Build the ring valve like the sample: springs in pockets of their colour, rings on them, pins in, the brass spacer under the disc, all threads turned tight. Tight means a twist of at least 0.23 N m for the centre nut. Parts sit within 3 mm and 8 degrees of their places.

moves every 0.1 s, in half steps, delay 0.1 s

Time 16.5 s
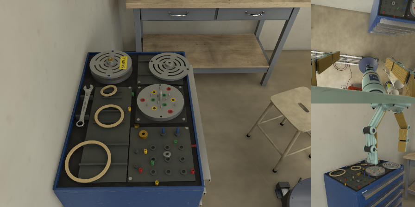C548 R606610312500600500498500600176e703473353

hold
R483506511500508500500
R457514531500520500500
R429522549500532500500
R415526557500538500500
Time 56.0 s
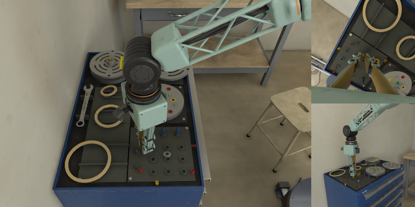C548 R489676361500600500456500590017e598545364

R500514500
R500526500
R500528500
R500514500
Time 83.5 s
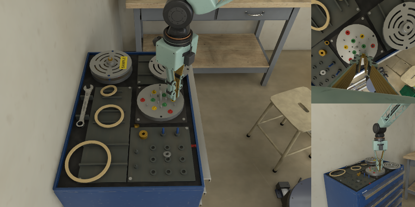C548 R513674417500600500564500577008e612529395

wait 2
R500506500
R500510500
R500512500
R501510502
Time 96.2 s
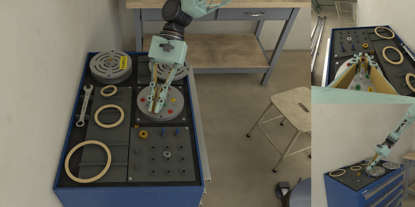C548 R496675402477569432405500532008e606549421

hold
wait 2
R500502500500500500510
R500502500500500500507
hold
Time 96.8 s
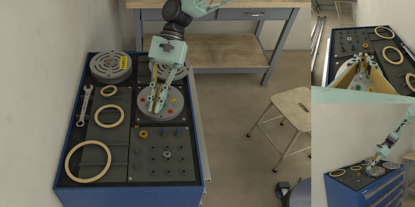C548 R496675401477570432405500533008e606549421

hold
hold
hold
R500488500
R500466500
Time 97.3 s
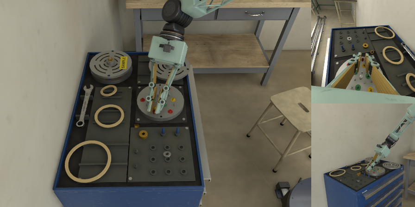C548 R496675401477570432405500533016e606549421

R499456498510500498500
R500468496532500489500
R499484492549500482500
R498492494558502478500
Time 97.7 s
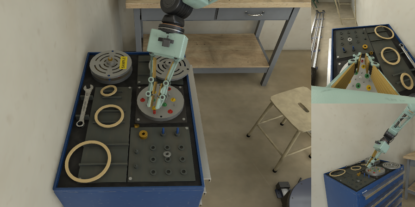C548 R496668401480579442406500533016e608543417

R497498497563502479500
R498502496564500478500
R497502497564500478500
R496508500553502482500
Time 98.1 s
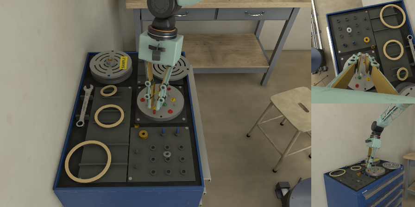C548 R496668400493597478406501533016e607536398

R495518498537502489500
R499520498519500494500
R499512498
hold
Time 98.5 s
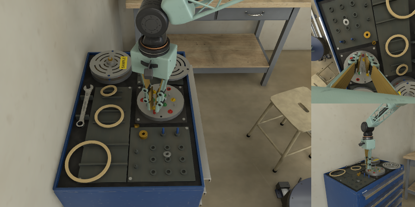C548 R496671400500600499406501534016e603539386

hold
hold
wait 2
R501514502
R501526502
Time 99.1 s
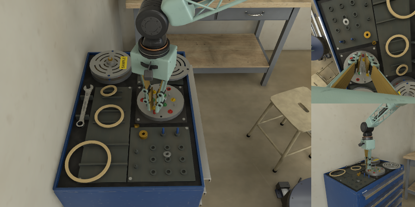C548 R495671400500600500406500534016e603539385

R501528502
R500516500
R500504500501500502500
R500502500
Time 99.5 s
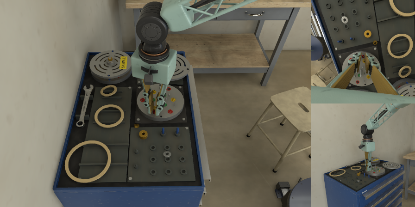C548 R496675400500600500406501534016e601541386

hold
hold
hold
R500500500500500500484
hold
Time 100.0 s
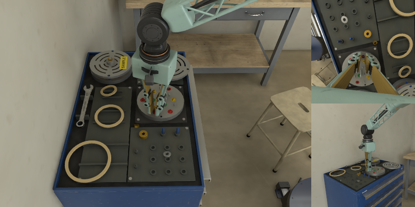C548 R496676400500600500406500534016e602540385

hold
hold
hold
hold
R501484502
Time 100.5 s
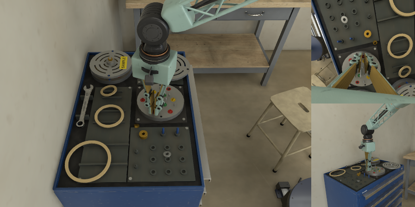C548 R496676400500600500406500534008e602540385

R502458504
R509434516
R516426534
R527438560
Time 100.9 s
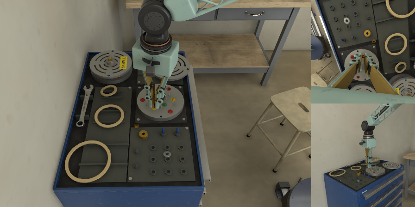C548 R497666402499600500406499534008e604537386

R538462586
R542490602
R544510605
R539528588
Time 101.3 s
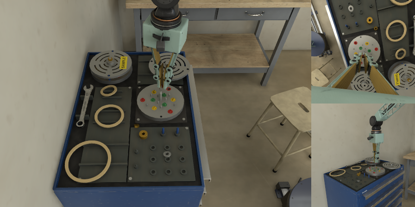C548 R504659420499600499406499534008e611530394

R528548562
R515560535
R506562515
R502546504
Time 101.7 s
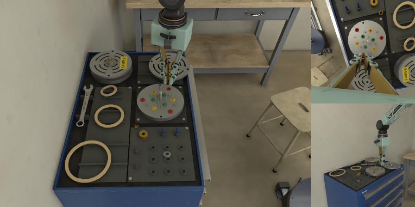C548 R510670432500600499406500534008e612532403

R500522500
hold
hold
hold
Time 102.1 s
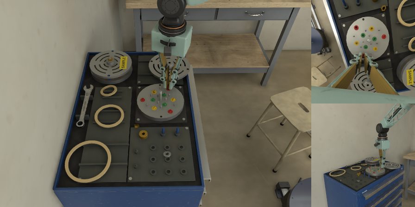C548 R510674432500600500406500534008e610534403

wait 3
R500506500
R500512500
R500514500
R500510500
